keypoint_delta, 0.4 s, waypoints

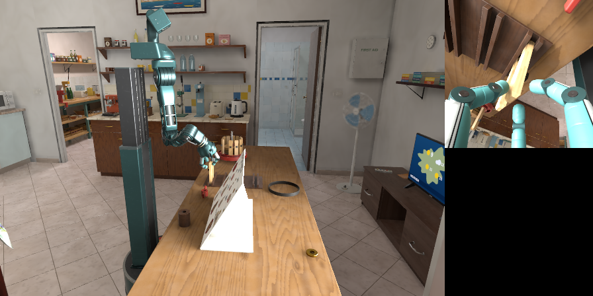R -78 503 1445, 6 86 50, -99 0 13, 34, tips 0 -24 153, 23 13 152, -22 13 152. Base. Camera 635, 0 28 96, 100 0 0

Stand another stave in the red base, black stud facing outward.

R500501501487501499514501496t500508500i494497500m506497500 B500500500
